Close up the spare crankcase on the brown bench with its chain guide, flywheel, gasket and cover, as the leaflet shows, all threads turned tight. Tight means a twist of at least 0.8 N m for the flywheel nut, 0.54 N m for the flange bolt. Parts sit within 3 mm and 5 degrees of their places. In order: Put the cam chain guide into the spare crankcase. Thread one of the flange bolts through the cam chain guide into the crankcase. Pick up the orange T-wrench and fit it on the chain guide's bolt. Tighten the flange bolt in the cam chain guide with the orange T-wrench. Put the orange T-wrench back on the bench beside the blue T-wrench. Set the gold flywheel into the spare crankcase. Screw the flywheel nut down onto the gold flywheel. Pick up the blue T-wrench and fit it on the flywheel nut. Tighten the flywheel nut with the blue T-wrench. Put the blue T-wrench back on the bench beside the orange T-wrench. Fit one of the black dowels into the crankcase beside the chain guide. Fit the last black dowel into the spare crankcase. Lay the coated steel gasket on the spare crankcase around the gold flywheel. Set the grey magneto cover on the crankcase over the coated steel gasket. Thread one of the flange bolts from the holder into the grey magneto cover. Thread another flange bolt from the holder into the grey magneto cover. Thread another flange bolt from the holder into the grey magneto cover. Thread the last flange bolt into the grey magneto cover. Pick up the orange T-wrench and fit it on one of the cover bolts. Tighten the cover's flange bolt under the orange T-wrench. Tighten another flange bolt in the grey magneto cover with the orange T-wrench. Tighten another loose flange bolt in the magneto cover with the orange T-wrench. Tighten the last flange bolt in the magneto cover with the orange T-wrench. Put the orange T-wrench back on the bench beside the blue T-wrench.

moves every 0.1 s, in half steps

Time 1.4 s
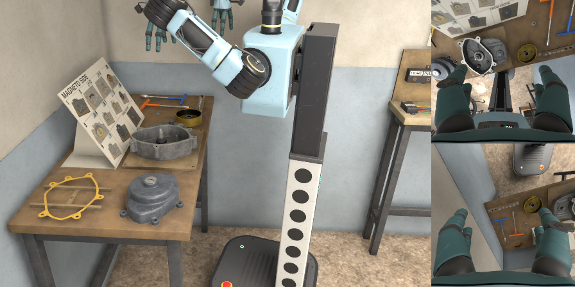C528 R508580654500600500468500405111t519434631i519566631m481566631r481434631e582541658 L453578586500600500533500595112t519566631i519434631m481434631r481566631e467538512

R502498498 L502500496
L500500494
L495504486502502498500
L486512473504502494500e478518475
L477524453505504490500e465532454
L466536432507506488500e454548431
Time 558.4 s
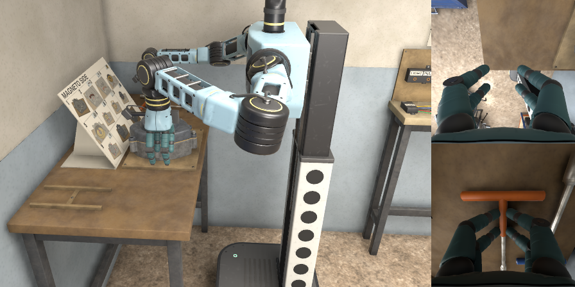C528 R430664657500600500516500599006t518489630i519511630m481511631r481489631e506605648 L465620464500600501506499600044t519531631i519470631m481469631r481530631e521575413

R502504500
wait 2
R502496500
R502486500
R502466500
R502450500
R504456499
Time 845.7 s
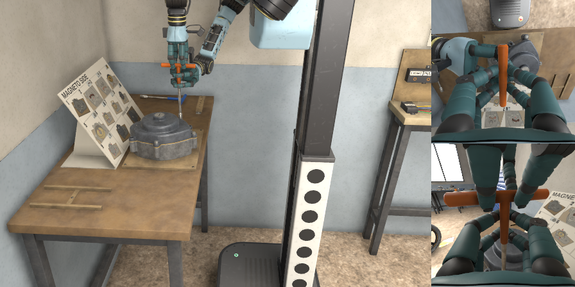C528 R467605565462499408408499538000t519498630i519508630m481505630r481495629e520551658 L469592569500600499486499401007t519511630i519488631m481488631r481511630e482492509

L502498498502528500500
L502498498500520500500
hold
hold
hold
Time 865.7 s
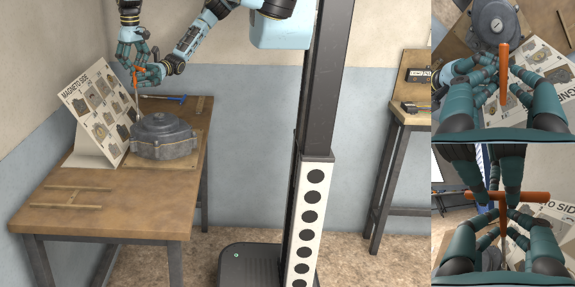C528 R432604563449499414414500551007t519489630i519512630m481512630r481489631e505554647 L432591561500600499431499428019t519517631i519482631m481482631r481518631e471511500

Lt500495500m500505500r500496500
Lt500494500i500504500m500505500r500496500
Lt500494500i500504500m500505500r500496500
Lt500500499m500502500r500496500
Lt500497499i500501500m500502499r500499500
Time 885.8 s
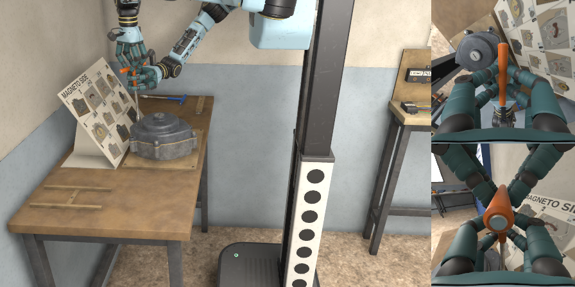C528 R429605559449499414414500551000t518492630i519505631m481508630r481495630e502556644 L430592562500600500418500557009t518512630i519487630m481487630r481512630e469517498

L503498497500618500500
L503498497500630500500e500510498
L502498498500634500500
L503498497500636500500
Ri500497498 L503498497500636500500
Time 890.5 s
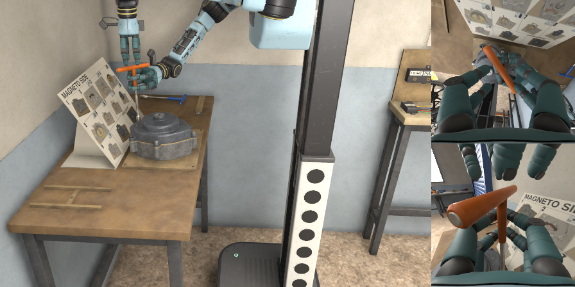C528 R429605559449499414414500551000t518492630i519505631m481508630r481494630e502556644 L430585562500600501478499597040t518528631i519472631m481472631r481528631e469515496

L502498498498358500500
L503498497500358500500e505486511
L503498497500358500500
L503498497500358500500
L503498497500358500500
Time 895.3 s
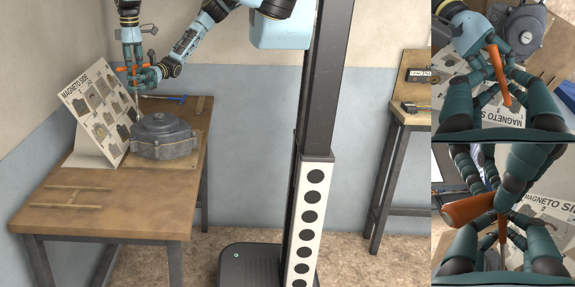C528 R429605559449499414414500551000t518493630i519506631m481508630r481494630e502556644 L431592562501600499532499405010t518506630i519480631m481489631r481515631e473509503

L503498497502508502500t500487492i500523490r500477489
L503498497502546502500i500522491m500523487
L502496498500592500500i500521492r500478490
L501496496500624500500e489528488
L501496496500638500500
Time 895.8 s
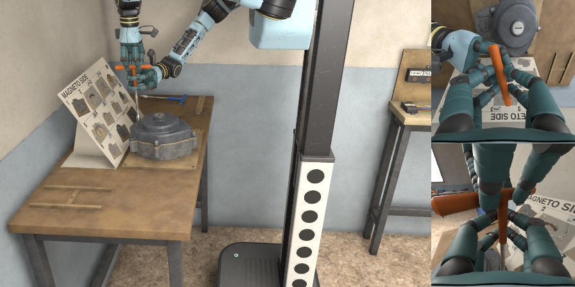C528 R429605559449499414414500551000t518493630i519506631m481508630r481494630e502556644 L431592562500600499481500402009t518506630i519481630m481490631r481514630e472511502

L501498496500642500500
L503498495500642500500
L501496496500642500500
L503498497500642500500
L502498498500642500500
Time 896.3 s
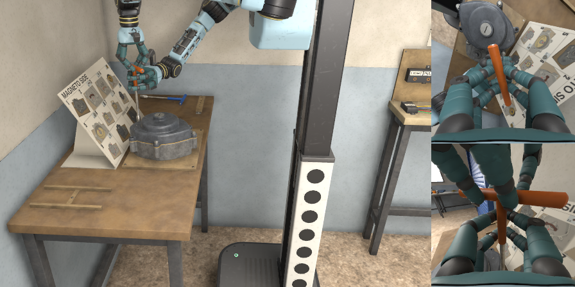C528 R429605559449499414414500551000t518493630i519506631m481508630r481494630e502556644 L431592562500600499406500467009t518506630i519481630m481490631r481514631e470515499

L503498497500642500500
L503498495500642500500
L503496497502644500500
L503498497502644500500
L503498497502642502500
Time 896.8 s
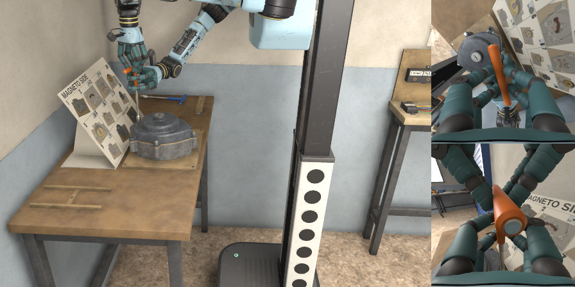C528 R429605559449499414414500551000t518493630i519506631m481507630r481494630e502557644 L431592562500600500425501566009t518506630i519481630m481490631r481514631e469518498

Rr500504498 L503498497502642502500
Rt500507497i500488494m500489495r500513494 L503498497500642502500
Rt500513493i500480488m500480489r500521488 L503498497500642500500t500488494m500523487r500478489
Rt500515492i500478486m500478487r500524486 L503496497500642500500
Ri500479487m500479488 L502498498500642500500
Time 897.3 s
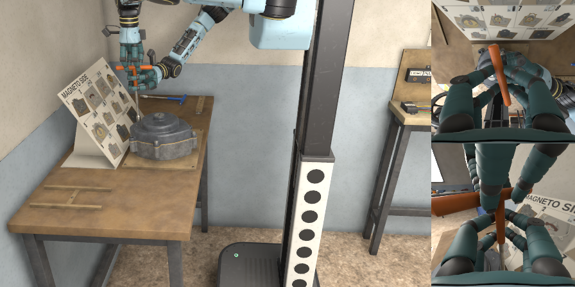C528 R429605559449499414414501551000t518494630i519504630m481505629r481495630e502557644 L431592562500600500519500598009t518506630i519482630m481490631r481515631e469520497

Rt500514493 L502498498502644500500
Ri500479487 L503498495500644500500e500502502
Rt500515493i500478487m500479488 L503496495500644500500
L503496495500642500500
L503498497500642500500
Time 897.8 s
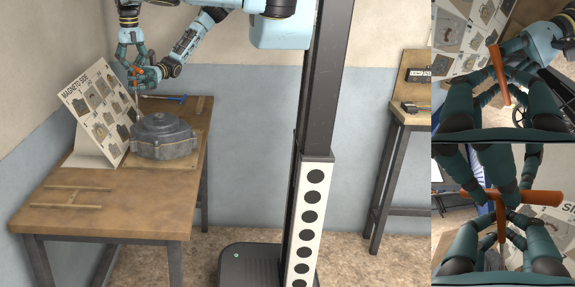C528 R429605559449499414414501551000t518494630i519504630m481505629r481495630e502557644 L431592562500600500594500533009t518506630i519481630m481490630r481514631e469521496

L503498497502642500500
L503498497502642500500
L503498497500642500500
L503498497500636500500
L502496498500596500500
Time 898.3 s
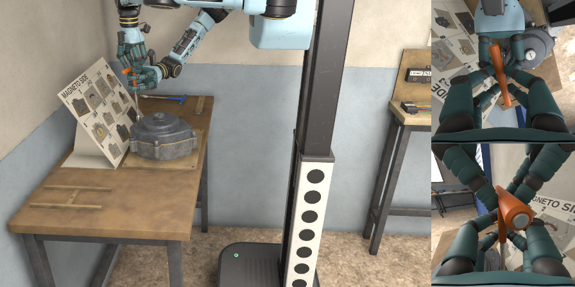C528 R429605559449499414414500551000t518495630i519504630m481506630r481495630e502556644 L431592562500600500577500437009t518506630i519481630m481490630r481514630e469523496

L502496498500552500500t500491495i500515494m500518491r500483492
Lt500497499i500505499m500506498r500494498
Lt500501500i500499500m500499500r500501500
Lt500503500i500497500m500497500r500503500
Lt500505500i500495500m500495500r500505500
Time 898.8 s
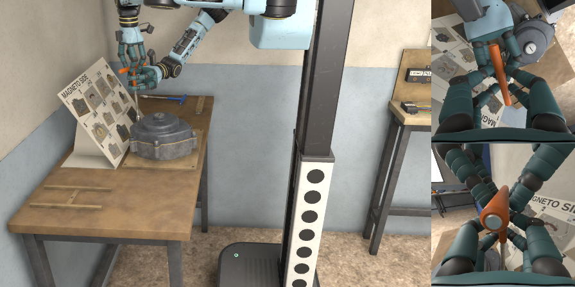C528 R429605559449499414414500551000t518495630i519504630m481506630r481495630e502556644 L431592562500600500568499427014t518509630i519479631m481487631r481517631e469524496

Lt500511501i500493500m500492500r500506500
Li500495500m500494500
Rt500514493 Li500500501r500500501
Li500505500r500498500
L503496497i500507500r500498500
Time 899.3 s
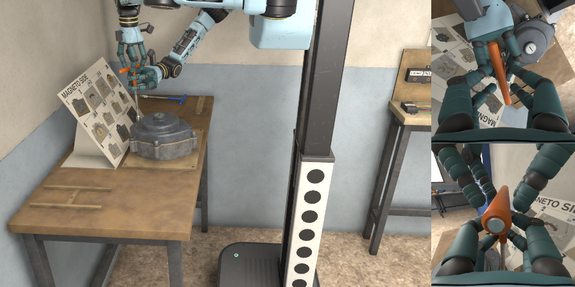C528 R429605559449499414414500551000t518494630i519505630m481506630r481495630e502556644 L431592562500600500568499427027t518519631i519476631m481481631r481520631e469524496

L503492497i500505500
L503474497
Rt500511495i500481490m500482491r500520490 L503458497500492500500
Rt500504498i500491496m500492497r500510496 L503462495500456500500
Rt500500499i500497499m500498500r500503499 L503476495500414500500
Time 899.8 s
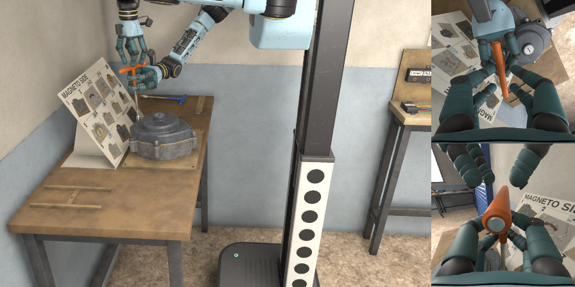C528 R429605559449499414414500551000t518494630i519505631m481507630r481495631e502556644 L431586562500600500577499436023t518519631i519480631m481481631r481520631e469521496

Ri500498499m500498499r500503498 L501490496500384500500
Rt500501499i500498498 L502496498500372500500
L503498497500368500500
L503498497500366502500e501486506
L503498497500366502500
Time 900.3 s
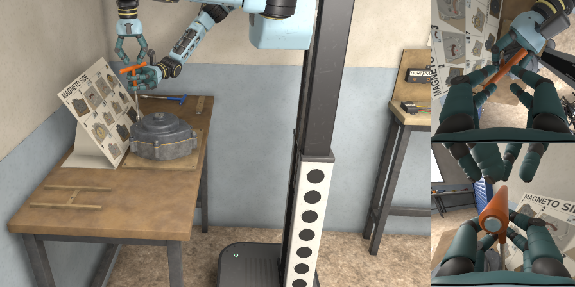C528 R429605559449499414414500551000t518492630i519506630m481507630r481494631e502556644 L431586562501600500599500515023t518519631i519480631m481481631r481520631e469519496

Ri500497499 L503498497500366502500
L503498497502366500500
L503500497502366500500
L503500495500366500500
L502498498500366500500
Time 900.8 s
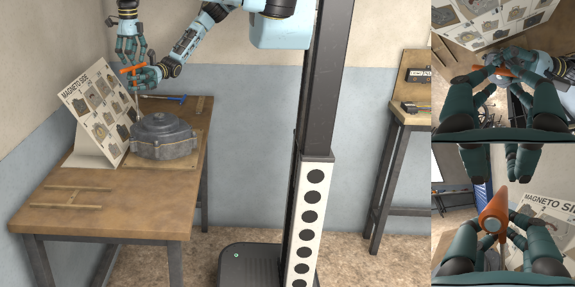C528 R429605559449499414414500551000t518492630i519506630m481507630r481494631e502556644 L431586562500600500533500594023t518519631i519480631m481481631r481520631e469517496

L503498497500368500500
L503498497500368500500
Rt500502500 L503498497500366500500
Ri500496499 L503498497500372500500
Rm500498499 L503498497500410500500
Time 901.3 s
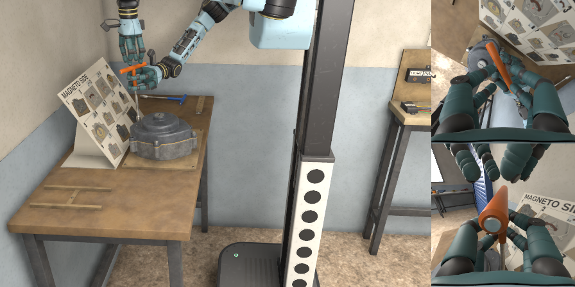C528 R429605559449499414414500551000t518493630i519506630m481507630r481494631e502556644 L431586562500600500442500581023t518520631i519480631m481481631r481520631e469515496

L502500498500452500500
hold
Rr500503498
L503498497
hold
L503504495500486500500
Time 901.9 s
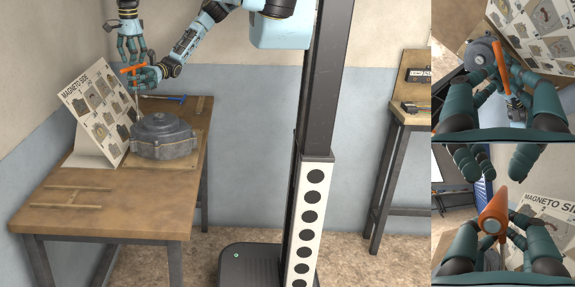C528 R429605559449499414414500551000t518492631i519506631m481508630r481494630e502556644 L431586562500600500432500573023t518520631i519480631m481481631r481520631e469515497

L499514496500460500500
L499522494500450500500
Rr500504499 L499526496
L501526496e502506510
L503522497e502508508
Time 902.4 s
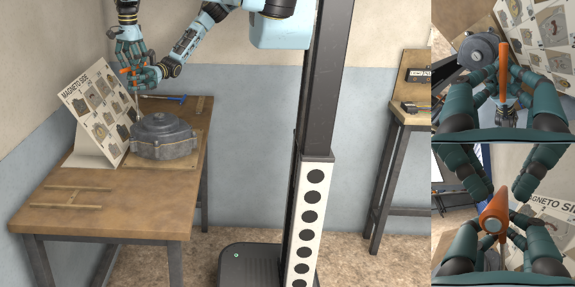C528 R429605559449499414414500551000t518492631i519506631m481508630r481495630e502556644 L430591562500600500417500555023t518520631i519480631m481481631r481520631e469517498

Rm500497498 L503514497500498502500t500495500i500505500m500505500r500495500
hold
Lt500495500i500505500m500505500r500495500
Rm500497499 L501498496500500500500t500495500i500505500m500505500r500495500
Lt500495500i500505500m500505500r500495500
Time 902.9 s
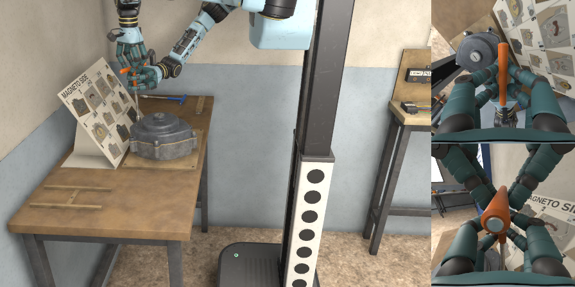C528 R429605559449499414414500551000t518492631i519506631m481508630r481495631e502557644 L430592562500600500416500555013t518514631i519485631m481486631r481515631e469517498

Lt500499500i500503500m500501500r500495500
Lt500494497i500509496m500508496r500491496
L503500497t500488494i500518491m500518491r500483491
Lt500484492i500525487m500525487r500477487
Li500523488
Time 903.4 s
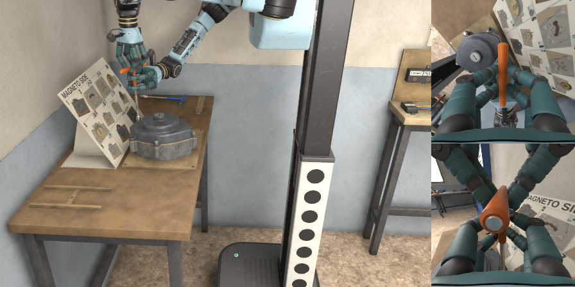C528 R429605559449499414414501551000t518492631i519506631m481508630r481495631e502557644 L430592561500600500416500555008t518512630i519488631m481488630r481512630e469517498

Rm500496499 L503496497500526500500m500523488r500478489
L504496499500572500500i500523488
L504496499500614500500
L503498497500638500500
L503498497500646500500
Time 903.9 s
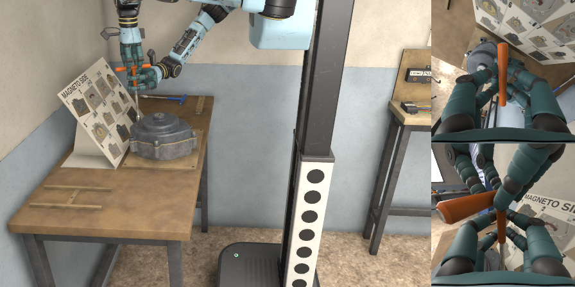C528 R429605559449499414414501551000t518492631i519506631m481508630r481495631e502557644 L430592562500600500456500590008t518511630i519488631m481488630r481512631e469519498

L503498497502648500500
L503496497502650500500
L503498497502650500500
L503498497500650502500
L503498497500648502500
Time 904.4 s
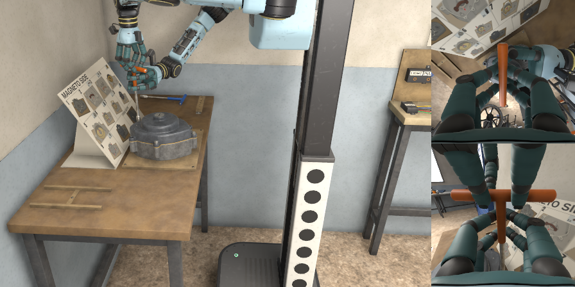C528 R429605559449499414414501551000t518492631i519506631m481508630r481494631e502557644 L431592562500600500568500573008t518511630i519488631m481488630r481512630e469521497

L503498497500648500500
Rt500508497i500488494m500488495r500513494 L503498497500648500500e502504500
Rt500513493i500480488m500480489r500521488 L503498497500648500500
Rt500515492i500478486m500478487r500523486 L503498497502648500500
Ri500478487r500523486 L503498497500650500500
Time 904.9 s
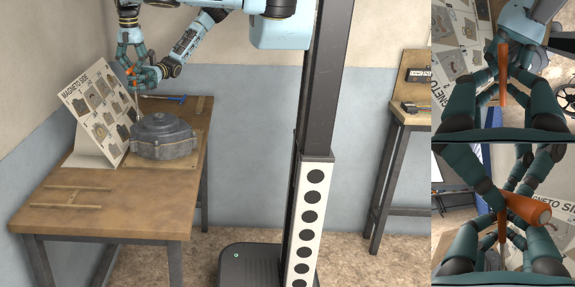C528 R429605559449499414414501551000t518494630i519504630m481506630r481495631e502557644 L431592562500600500597500474008t518511630i519488631m481488630r481512630e469523496

L501498496500650500500
L503496497500624500500
Rt500514493i500478487m500478488r500523486 L501496496500576500500
L503496497t500493497i500512495m500512495r500489495
Lt500501500i500501500m500501500r500499500
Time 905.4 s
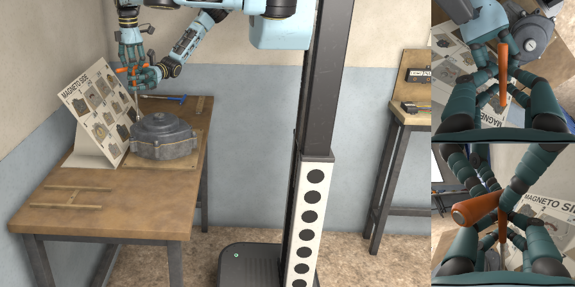C528 R429605559449499414414501551000t518495629i519504630m481506630r481495631e502557644 L431592562500600500560499420008t518512630i519487631m481488630r481512631e469524496

Lt500502500i500498500m500498500r500502500
Lt500504500i500496500m500496500r500504500
Lt500510500i500490500m500490500r500510500
Lt500515500i500484499m500485499r500516499
Li500488500m500488500r500512500
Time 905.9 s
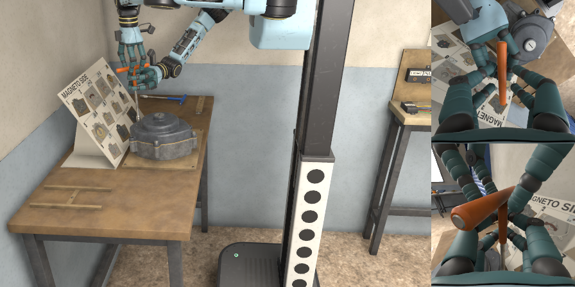C528 R429605559449499414414500551000t518494630i519504630m481506630r481496631e502557644 L431592562500600500560500420034t518525631i519475631m481476631r481524631e469524496

Lt500506500i500494500m500493500
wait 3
L503496497
Rt500508496i500486492m500487493r500515492 L503484497
Rt500501500i500496498m500497498r500505498 L502464498
Rt500501500i500498499m500498499r500504498 L502458498500476500500
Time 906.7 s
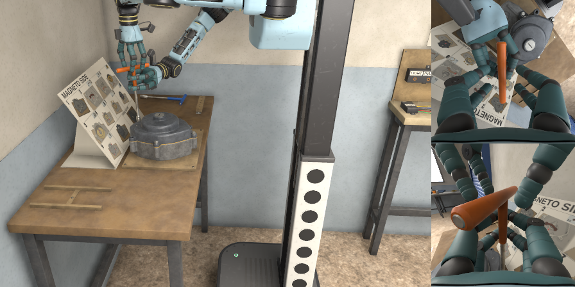C528 R429605559449499414414500551000t518494630i519505630m481507630r481495631e502557644 L431590562500600500560500420041t518528631i519472631m481472631r481528631e469523496

Rt500500499r500503498 L501468496500432500500
Rt500501499m500497498 L503484495500390500500
L503492495500366500500
L503498497500360500500e503488503
Rm500497499 L503498497500358500500
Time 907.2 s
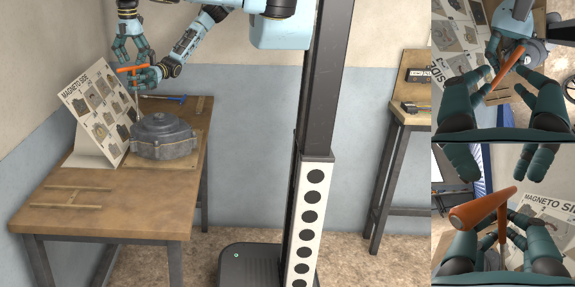C528 R429605559449499414414500551000t518492630i519506631m481508630r481495630e502556644 L431586562501600500598499480041t518528631i519472631m481471631r481528631e469520496

L502498498500358502500
L502498498500358502500
L503498497500358502500
L503500497500358500500
L503500497500356500500
